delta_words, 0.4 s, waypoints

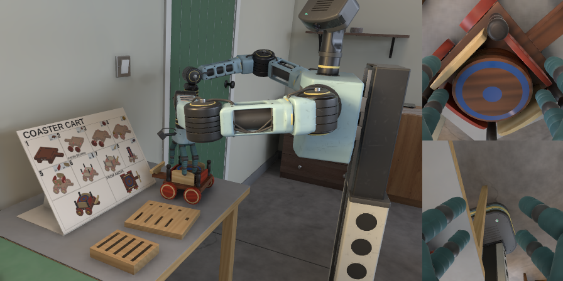R -70 375 1419, -1 100 1, 56 0 83, 47, tips 19 -32 131, 19 32 131, -19 31 131, -19 -31 131. L -73 426 1122, 0 100 0, -46 0 89, 94, tips 19 55 131, 19 -55 131, -19 -53 132, -19 53 132. Base. Camera 533, 2 28 96, 100 -5 0

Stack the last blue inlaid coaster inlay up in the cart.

R right 0 close 1i500500500m500500500r500500500 L right 2 up 3 away 2 tipaway 0 open 1t500500500i500500500m500499499r500502499 B500500500
